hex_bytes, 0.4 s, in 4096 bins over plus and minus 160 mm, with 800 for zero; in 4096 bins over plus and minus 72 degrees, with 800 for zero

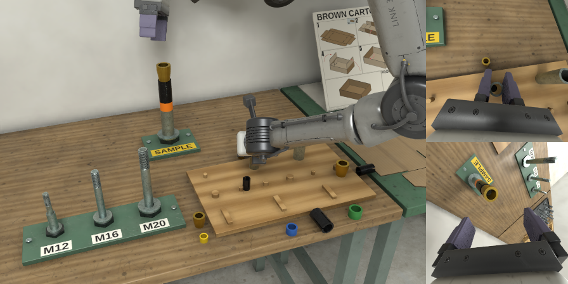R -149 371 1057, -9 91 -41, -11 -41 -90, 94. L 97 611 908, -2 67 74, 100 0 2, 23. Base. Camera 672, 0 55 84, 100 1 0

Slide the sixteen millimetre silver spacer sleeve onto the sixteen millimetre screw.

8008008008008008000008A77F1761800800800DCA800800800
